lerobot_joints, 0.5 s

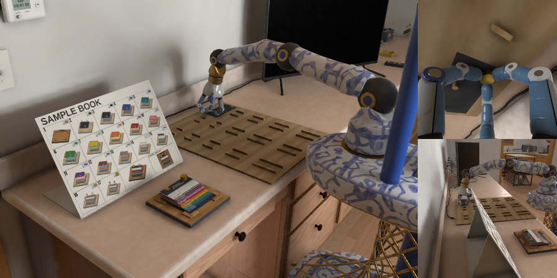R joints 11 76 19 34 -21 61 0, 759 -65 773, 20 -2 -98, 98 1 20, 18, tips 0 -17 133, 14 8 133, -15 9 133. Torso joints 479. Base. Camera -312 1235 1492, 57 -69 -45, -77 -64 1
{"j1.pos": 10.6, "j2.pos": 75.9, "j3.pos": 18.8, "j4.pos": 33.9, "j5.pos": -20.5, "j6.pos": 60.6, "j7.pos": 0.4, "grip.pos": 13, "thumb_x.pos": 0.0, "thumb_y.pos": -17.5, "thumb_z.pos": 132.7, "index_x.pos": 14.4, "index_y.pos": 8.1, "index_z.pos": 133.1, "middle_x.pos": -15.1, "middle_y.pos": 8.5, "middle_z.pos": 132.6, "t1.pos": 478.9, "forward.pos": 0.0, "left.pos": 0.0, "turn_left.pos": 0.0}

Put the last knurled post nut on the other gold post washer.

{"j1.pos": 10.6, "j2.pos": 74.8, "j3.pos": 18.9, "j4.pos": 34.0, "j5.pos": -20.3, "j6.pos": 61.6, "j7.pos": 0.3, "grip.pos": 1, "thumb_x.pos": 0.0, "thumb_y.pos": -14.0, "thumb_z.pos": 129.4, "index_x.pos": 10.5, "index_y.pos": 6.6, "index_z.pos": 130.4, "middle_x.pos": -10.6, "middle_y.pos": 6.2, "middle_z.pos": 129.1, "t1.pos": 478.9, "forward.pos": 0.0, "left.pos": 0.0, "turn_left.pos": 0.0}
